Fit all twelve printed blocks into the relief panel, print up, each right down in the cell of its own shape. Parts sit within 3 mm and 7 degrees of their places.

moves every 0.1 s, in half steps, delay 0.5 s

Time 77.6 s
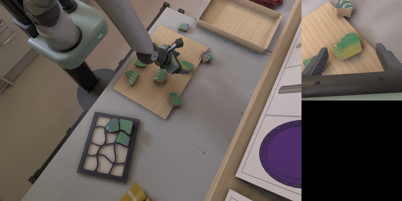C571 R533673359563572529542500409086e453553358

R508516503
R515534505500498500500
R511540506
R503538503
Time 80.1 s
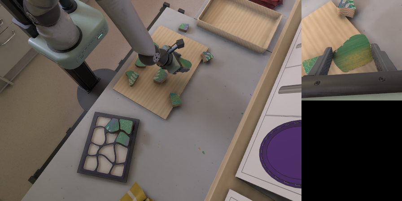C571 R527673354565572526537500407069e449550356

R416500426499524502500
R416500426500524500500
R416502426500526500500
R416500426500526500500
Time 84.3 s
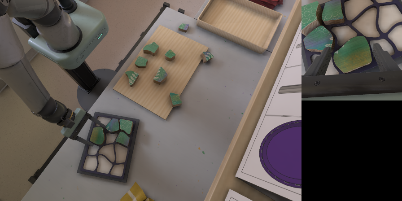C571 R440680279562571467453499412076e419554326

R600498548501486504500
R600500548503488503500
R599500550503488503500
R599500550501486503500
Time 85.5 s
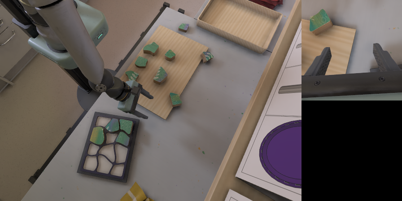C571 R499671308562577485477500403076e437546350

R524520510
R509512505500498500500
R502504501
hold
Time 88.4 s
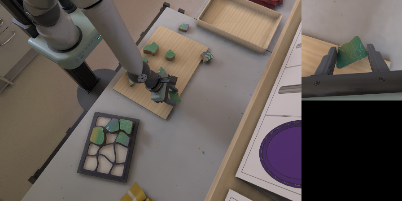C571 R519674317557581487478500402053e445549353

R450494485506534508500
R451498483506534508500
R452498485506534506500
R446500483504536506500
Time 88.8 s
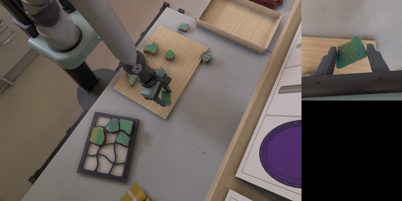C571 R509670313545586477454500411053e438544355

R448500486502536505500
R450500485503536503500
R446500483504536501500
R446500483502536501500
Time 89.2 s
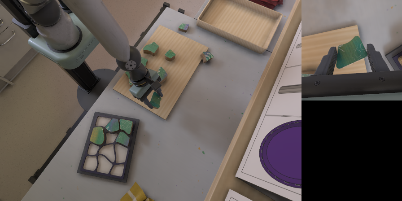C571 R498668310532590471432500427053e433542355

R448500484497536501500
R448500484497536501500
R448498486496536499500
R446500485494536498500
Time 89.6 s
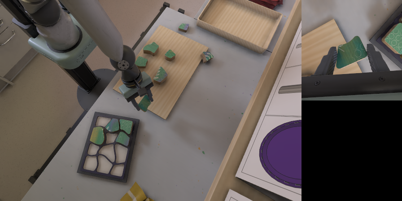C571 R486669306521592466414500448053e432540358

R450500487494534500500
R448500486493534502500
R448500486491534501500
R450500487489534500500
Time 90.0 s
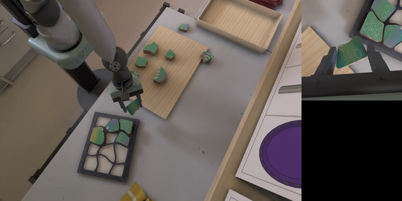C571 R474668303511591461403500474053e433539363

R451502487487534502500
R451504487486534504500
R451508489488534504500
R449512488488534504500
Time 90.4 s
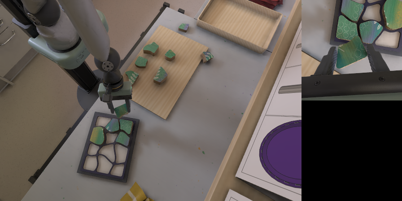C571 R462668300500589455400500501053e437540368

R455516489488532504500
R463520491489528507500
R470522494492520506500
R482526496495512502500e545536505
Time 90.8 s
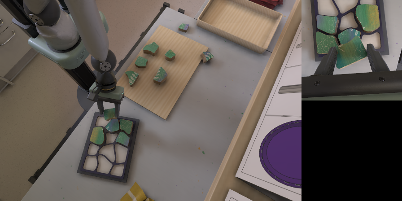C571 R451669297486585449404500526053e445543372

R492522499e532528505
R496510499500502500500e513512500
Re501502498
R500500500
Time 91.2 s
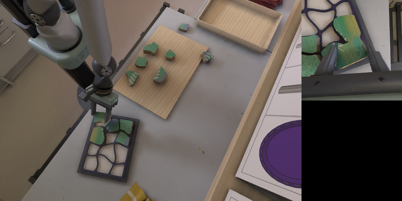C571 R442673295471579447412500548053e456550374

hold
R500506500
R500516500
R500520500
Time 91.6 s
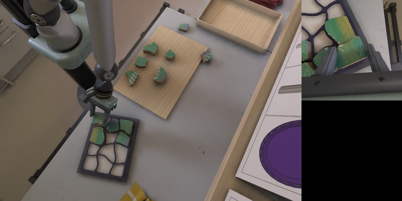C571 R440676294468578447414500551053e460554374

R500520500
R500516500
R502514501
R500508500
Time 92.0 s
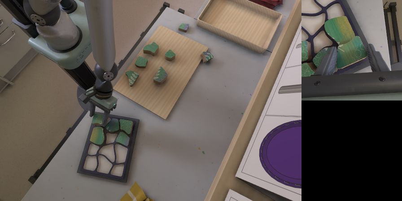C571 R440678294468579447414500551053e462556374

R500504500
hold
hold
R500502500502498501526
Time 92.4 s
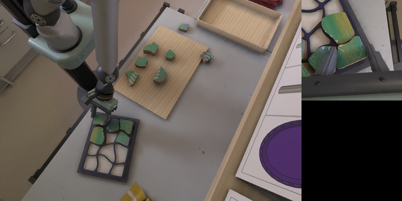C571 R440682294468578447414500551053e466560375

hold
R500500500500500500500
hold
hold
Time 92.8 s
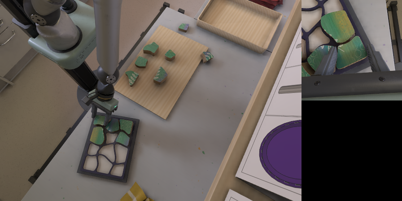C571 R440682294468578447414500551053e467561375

hold
R499480502
R504460508
R513454528499500502500
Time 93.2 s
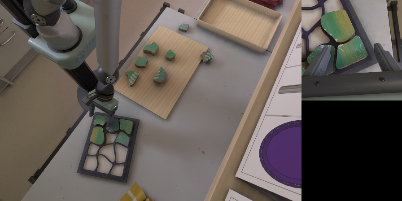C571 R440683294469579447414500551079e467561375

R528458552497498501500
R542470574497496501500
R546484586497496503500
R549494589497496503500
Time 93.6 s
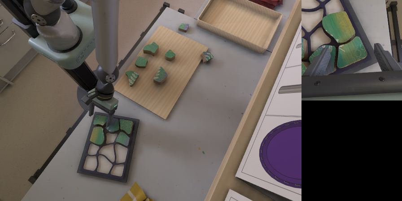C571 R441678295469579447414500551079e462555375

R550498592497496501500
R550500592497496501500
R550502592497496503500
R550504592497496503500
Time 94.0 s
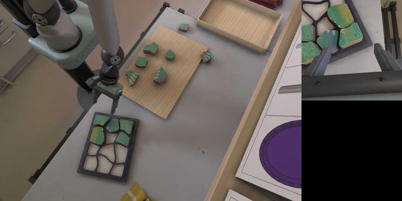C571 R449671310469577444413500548079e453547384

R549508589497496501500
R542516578497496501500e516520546
R534526561497498501500
R521530537
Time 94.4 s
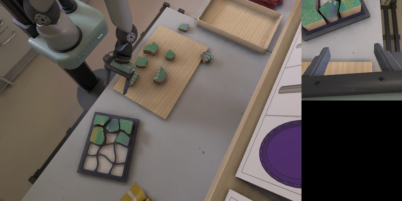C571 R460671331470575441411500545079e451546395

R509526518500500500500
R504516506
hold
hold
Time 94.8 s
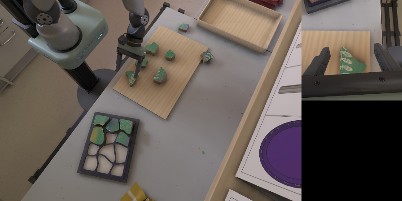C571 R470674348471573439410500543079e454550405

hold
R496512494
R492524487
R495532490
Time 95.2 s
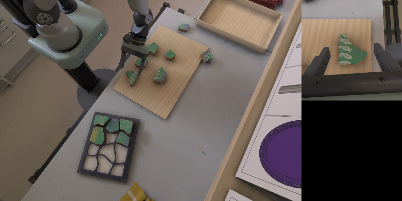C571 R471678350471573438410500543079e457553407

R499532497
R500526500
R500516500
R500508500
R500502500
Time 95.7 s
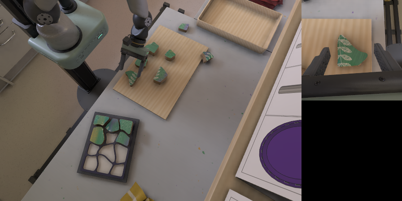C571 R470682348470573438410500543079e461556407

hold
hold
R500500500500498500470
hold
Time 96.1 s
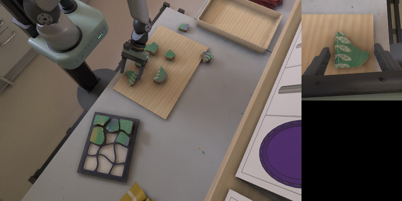C571 R470687348471573438410500543079e464560408

R500500500500500500500
hold
R500496500
R500480500
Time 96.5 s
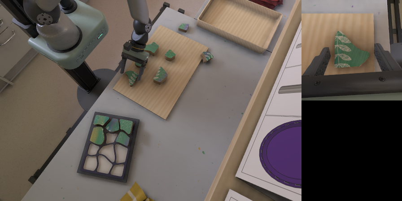C571 R470687348471573438409500543079e464560408

R499462497
R494450481505496498500
R490446461510492497500
R484454437515488495500
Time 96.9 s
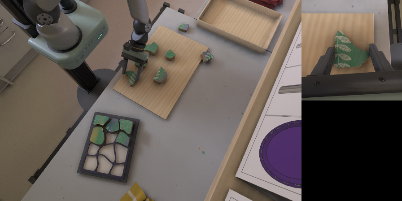C571 R470686348471573438409500543062e463559408

R482468419518482491500
R479482410520480492500
R477490407517480495500
R478496405514480496500
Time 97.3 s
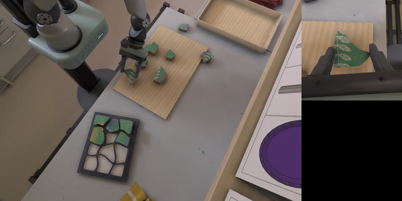C571 R469676344474576440408500540062e454549402

R478500405512478496500
R478500405507478498500
R476498405503478499500
R477498403498478499500
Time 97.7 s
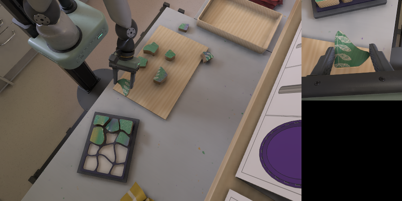C571 R464671325486585449403500526062e445542387

R476500400494480500500
R478500405489480500500e585556511
R479498408485480499500e610582524
R480500406480480497500e620608515
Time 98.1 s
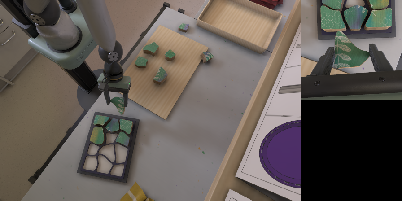C571 R459672304495588453400500509062e443542373

R481506402473478497500e611624492
R484514414473480497500e588622474
R484524431480484497500e563610460
R490530456486490497500
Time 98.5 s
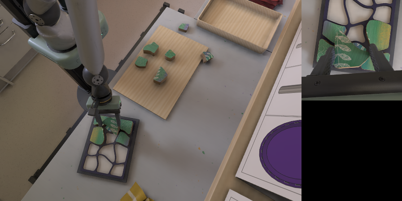C571 R453672283503585448400500494062e458553371

R497530480492496497500
R500518494
hold
hold
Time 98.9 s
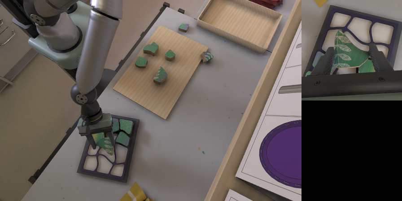C571 R449675264513575436402499479062e477577365

R501512503500498500500
R501522503500496500500
R500522500
R500518500
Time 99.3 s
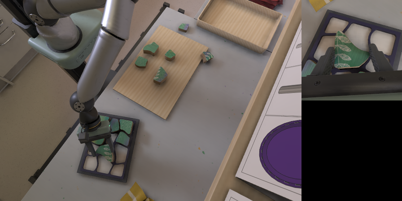C571 R448680261515573433403500477062e480585363

R500514500
R500512500
hold
hold
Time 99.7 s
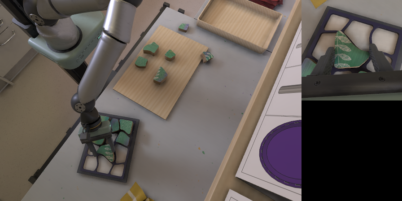C571 R449683261517573434403500476062e481588361

R500502500500500500515
R500502500500500500514
hold
hold
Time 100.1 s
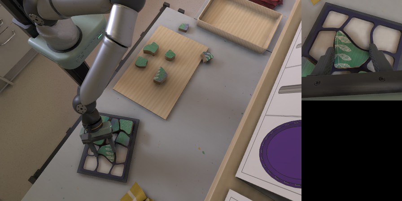C571 R449685261517573434403500476062e482591361

hold
hold
R500480500
R501458503
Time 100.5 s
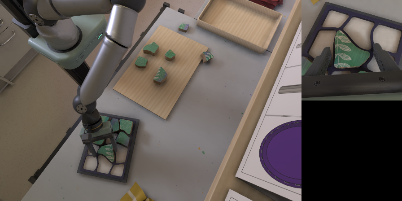C571 R449686261517573434403500476076e482591361

R510444520502498501500e481440531
R524444540504494501500e480434552
R541458565504488501500e481440567
R549474583506486502500e484450581
R554488593506486502500
R554498595506486502500
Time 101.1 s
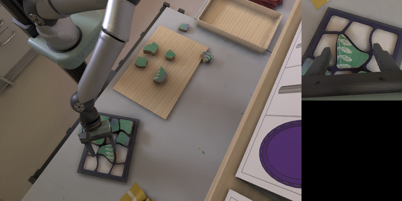C571 R449678263517573434403500475076e479582364

R555502596506484502500
R555502596506484502500
R555500596506486502500e472476581
R555500596506486502500e467478577
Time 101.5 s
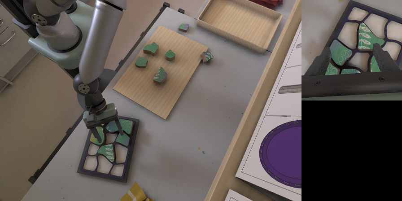C571 R460671280522576439406500466076e476571382

R554502595504484501500e460476571
R554502593504484501500e458476566
R554500593503486503500
R555500596503486503500
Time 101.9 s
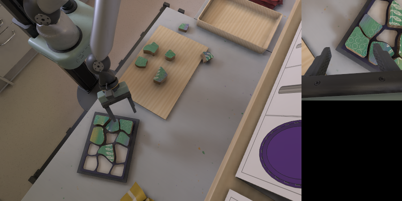C571 R472671302528579445411500455076e470565400

R555502596504484501500
R554500595502484501500
R555500596502484501500
R555500596502484501500
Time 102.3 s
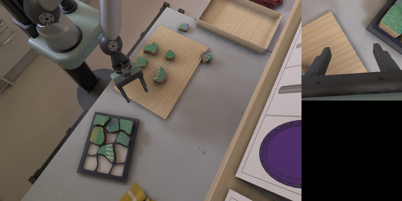C571 R484671323532580450416500445076e461560415

R554500593500486500500
R555500596500486500500
R555500596500484500500
R554500593501484498500
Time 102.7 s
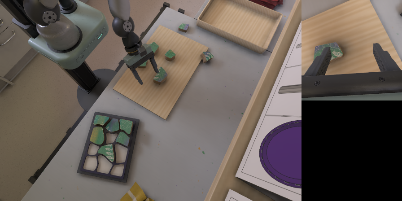C571 R497671344537582456424500435076e451556425

R553500597501484498500
R555500596500484500500
R555500596498486499500
R554500595499486497500
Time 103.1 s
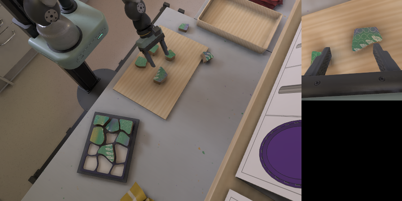C571 R509671365542582460431500427076e445554430

R553500597499484497500
R554502593499484497500
R554508593499484497500
R551514590499486497500
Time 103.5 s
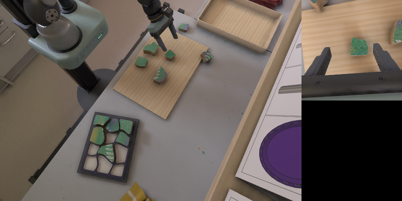C571 R521671386547581465440499420076e442554433

R544524579501488498500
R535532563501490498500
R521534537501494498500
R509530518501496498500
